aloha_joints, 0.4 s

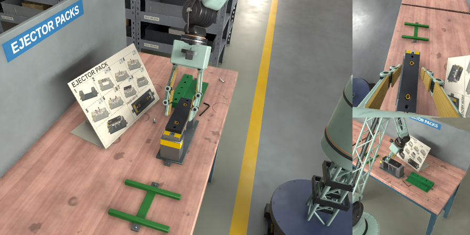R joints 78 43 107 -130 -33 60, 331 -739 150, 43 -1 -90, -2 -100 0, 72. Torso joints 234. Camera 1184 -546 821, -76 -18 -63, -28 96 6
[1.363, 0.758, 1.868, -2.274, -0.584, 1.050, 0.41, 0.234]

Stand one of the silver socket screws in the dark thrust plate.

[1.364, 0.700, 1.935, -2.119, -0.499, 1.117, 0.19, 0.234]
